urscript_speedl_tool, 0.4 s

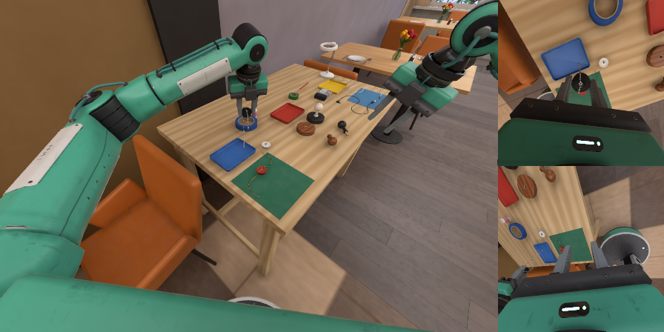R 332 263 397, -17 96 21, 60 28 -75, 39. L -9 332 568, -5 98 21, 97 -1 25, 36. Camera 550, 0 73 68, 100 0 0

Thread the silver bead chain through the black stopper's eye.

speedl(in_tool([0.000, 0.000, 0.000, 0.00, 0.00, 0.00]), a=5) # right
rq_move(165) # right
speedl(in_tool([0.058, -0.039, 0.008, 0.04, -0.42, -0.36]), a=5) # left
rq_move(178) # left
